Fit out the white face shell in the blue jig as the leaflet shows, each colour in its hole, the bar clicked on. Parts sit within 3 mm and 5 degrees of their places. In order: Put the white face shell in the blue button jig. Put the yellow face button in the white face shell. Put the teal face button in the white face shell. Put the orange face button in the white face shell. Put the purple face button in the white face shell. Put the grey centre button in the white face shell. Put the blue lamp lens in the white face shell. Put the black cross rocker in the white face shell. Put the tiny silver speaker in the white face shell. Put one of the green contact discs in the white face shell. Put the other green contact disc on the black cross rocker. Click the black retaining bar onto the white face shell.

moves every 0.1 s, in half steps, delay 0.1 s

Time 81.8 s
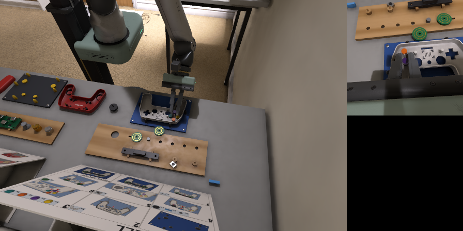C556 R500644351485567427402500521011e470524409

R502508499
R502510499
R500508500
hold
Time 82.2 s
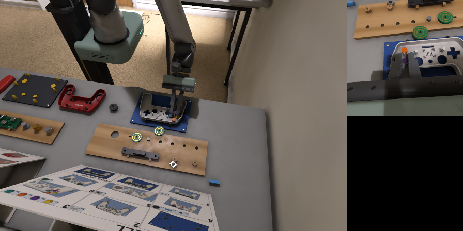C556 R500645351485567427402500521011e471525409

R500502500
hold
hold
R500500500500498500510
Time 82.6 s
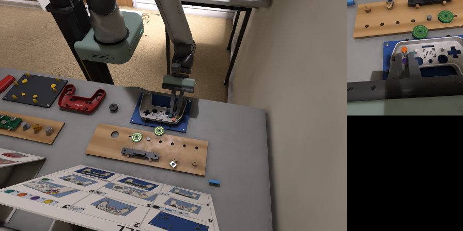C556 R500646351485567427402500521011e471526408

R500500500500498500505
R500500500500500500500
hold
R500496500
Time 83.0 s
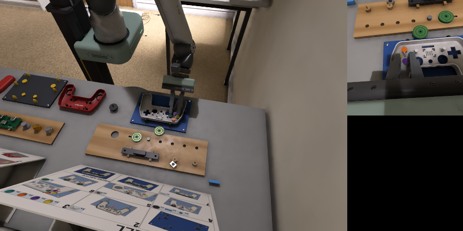C556 R500646351485567427402500520016e471526409

R497476497
R493458492500502500506
R482458483500508500500
R472468472500516500500
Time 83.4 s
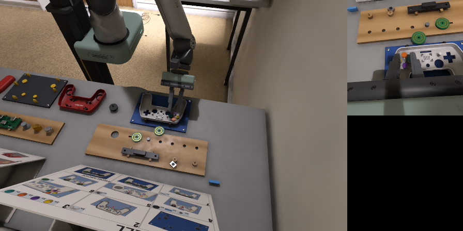C556 R499640350484567427402500521022e468522411

R461478458500526500500e482498485
R454490450500534500500e487510473
R447498444500536500500
R445500443500536500500
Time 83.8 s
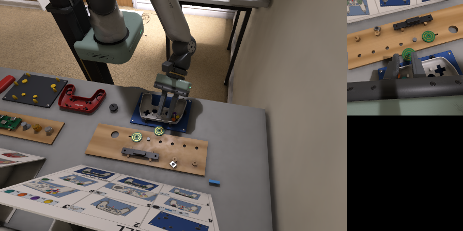C556 R489636340469567432409500542022e464522409

R449502448500534500500
R456508456500532500500
R468514467500524500500
R477520474500514500500
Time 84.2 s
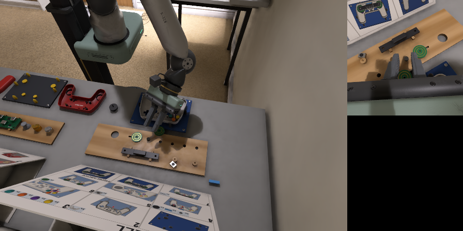C556 R479637330454567442422500563022e463526402

R484528484
R493532492500502500500
R499522496
R500508500
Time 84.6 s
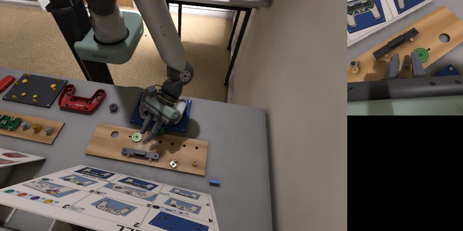C556 R476643326451567445425500566022e465531397

hold
hold
R502516499
R502530499
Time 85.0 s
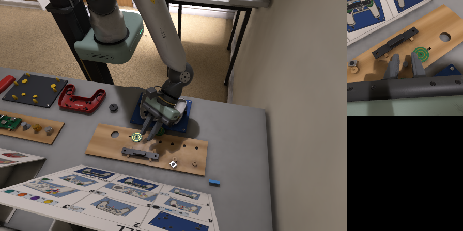C556 R476644327451567444425500566022e465532397

R500526500
R498514501
R500506500
hold
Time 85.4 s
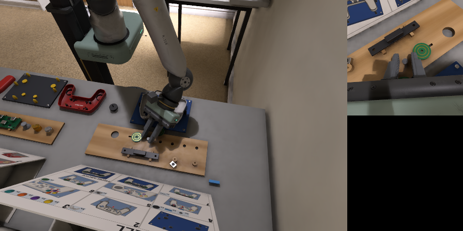C556 R476649327451567444425500566022e467535395

R500500500
R500500500500500500489
hold
R500502500
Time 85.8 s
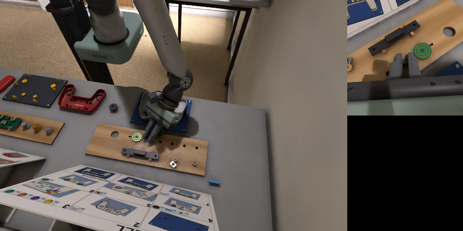C556 R476649327451567444425500566011e467535395

R500502500500500500497
hold
R500500500500500500494
R500500500500500500495
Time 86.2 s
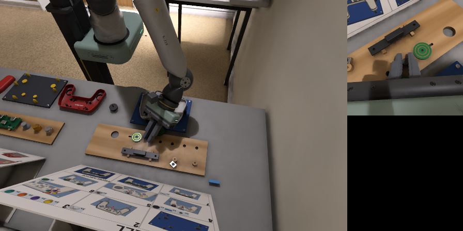C556 R476649327451567444425500566010e467535395

R500500500500500500495
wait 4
R500482500
R500464500e482478510
R498452501e477472514
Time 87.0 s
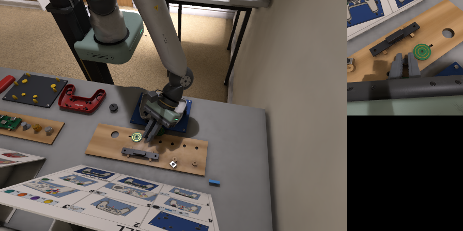C556 R476646327451567444425500566010e467534395

R499450503
R507454515501496502500
R511464526501492502500
R514478535500482500500
